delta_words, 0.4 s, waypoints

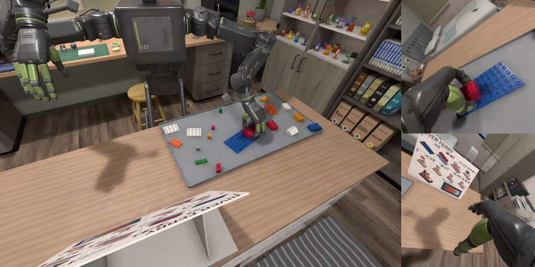R -397 275 463, 0 100 0, 17 0 -99, 96, tips 15 -12 123, 21 106 124, 4 106 125, -13 107 122, -28 104 102. L 224 558 572, 1 100 -1, -65 1 76, 41, tips 14 -19 124, 24 -75 125, 6 -76 125, -10 -43 55, -22 -42 50. Base. Camera 1390, 1 71 70, 100 -1 0

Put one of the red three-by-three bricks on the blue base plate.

R right 1 L up 2 tipaway 0 close 15t503468491i498517496m500516495r500501500l500500500 B500500500
